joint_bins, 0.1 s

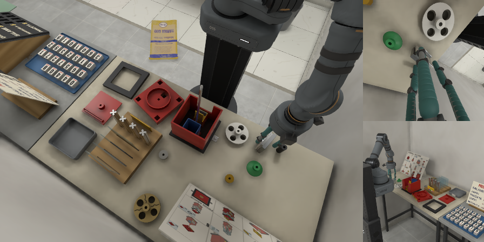R joints -81 49 44 110 -8 31 39, 389 342 65, 0 0 -100, -26 -96 1, 56. Torso joints 854. Base. Camera 755 191 754, -35 -21 -91, -50 86 -1

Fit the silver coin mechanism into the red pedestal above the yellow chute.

128 128 130 127 128 127 128 111 128 128 128 128
